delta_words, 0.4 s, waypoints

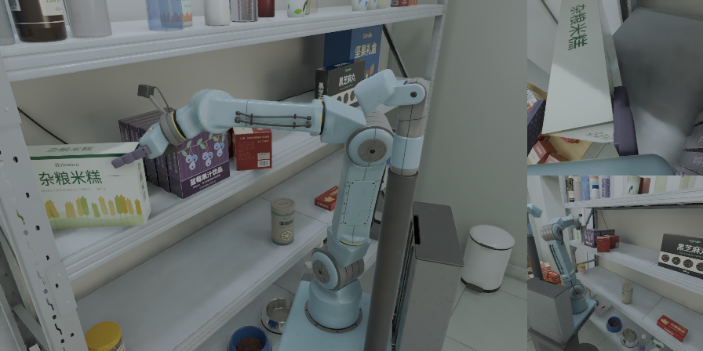R -284 289 751, -92 39 -1, -1 0 100, 72. Base. Camera 869, -1 43 90, 100 2 0

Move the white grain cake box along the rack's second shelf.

R left 16 down 31 away 2 tipnear 1 ccw 2 tipleft 15 B500500500
